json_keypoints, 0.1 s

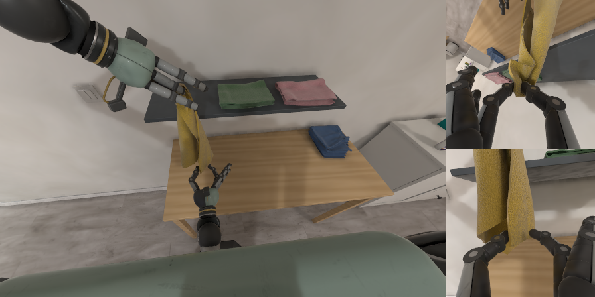R 433 37 246, 100 4 9, 4 -100 0, 29, tips 0 -25 145, 23 100 131, 0 22 147, -23 100 132. L 484 71 560, 36 -57 -73, 71 68 -17, 0, tips 0 7 144, 23 -78 145, 0 -5 148, -23 -78 145. Base. Head -6 52. Camera 128 -6 765, 61 -7 -79, -10 -99 0
{"right": {"points": [313.6, 32.4, 235.4, 432.2, 61.4, 245.8, 434.0, 12.3, 245.7], "thumb": [0.0, -24.9, 144.8], "index": [23.0, 100.3, 131.3], "middle": [0.0, 22.0, 146.6], "ring": [-23.0, 99.9, 131.6]}, "left": {"points": [440.6, 139.7, 647.6, 491.6, 77.7, 557.8, 477.3, 64.2, 561.3], "thumb": [0.0, 7.1, 144.1], "index": [23.0, -77.6, 145.3], "middle": [0.0, -5.4, 148.4], "ring": [-23.0, -77.8, 145.4]}, "base": [0.0, 0.0, 0.000], "head": [-0.105, 0.908]}

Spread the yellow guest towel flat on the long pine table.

{"right": {"points": [313.6, 32.1, 235.5, 432.3, 56.9, 245.8, 433.9, 16.6, 245.8], "thumb": [0.0, -19.9, 144.8], "index": [23.0, 102.8, 129.0], "middle": [0.0, 17.0, 146.6], "ring": [-23.0, 102.6, 129.0]}, "left": {"points": [440.4, 140.0, 647.8, 491.4, 78.0, 558.0, 477.2, 64.5, 561.5], "thumb": [0.0, -17.8, 129.9], "index": [23.0, -77.3, 145.4], "middle": [0.0, 35.4, 117.9], "ring": [-23.0, -77.7, 145.4]}, "head": [-0.103, 0.906]}
